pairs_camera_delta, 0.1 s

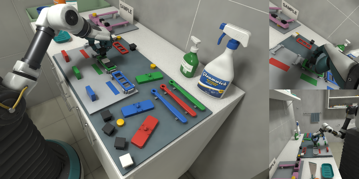R -139 -172 715, -1 56 83, 81 -49 33, 23, tips 16 28 124, 24 67 125, 6 66 125, -10 42 56, -22 42 51. Base. Camera 485, 4 -70 -71

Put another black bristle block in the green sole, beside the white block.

position x=-3 y=+6 z=-4 rotation rx=-0.1 ry=-0.3 rz=-0.1 grip=-15 thumb thumb_x=+3 thumb_y=+31 thumb_z=-12 index index_x=-2 index_y=-16 index_z=-5 middle middle_x=-1 middle_y=-14 middle_z=-6 ring ring_x=+0 ring_y=+0 ring_z=+0 little little_x=+1 little_y=+0 little_z=+1 | base forward=+0 left=+0 turn_left=+0.0
